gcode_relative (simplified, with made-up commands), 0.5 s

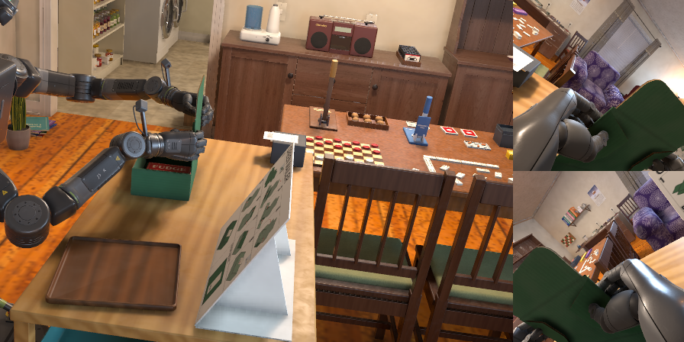R 634 44 185, 22 96 -14, 97 -22 5, 3, tips 15 38 122, 20 56 123, 4 56 124, -13 59 121, -28 59 109. L 632 229 188, 25 -96 -14, -97 -25 -5, 0, tips 16 -39 122, 22 -55 125, 4 -55 125, -13 -59 120, -27 -59 109. Base. Camera 772 -1620 779, 2 93 -38, 99 2 12

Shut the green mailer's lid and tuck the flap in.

T1 G91 G1 X-2.4 Y-12.3 Z0.6 A0.3 B0.5 C0.1 S6.2
T1 M100 (thumb) -1.0 -14.6 5.1
T1 M100 (index) 0.3 8.6 2.3
T1 M100 (middle) 0.0 8.5 2.7
T1 M100 (ring) 0.0 3.7 0.0
T1 M100 (little) -0.5 3.3 0.7
T2 G91 G1 X0.4 Y-2.3 Z-2.1 A-0.1 B-0.1 C0.5 S0.0
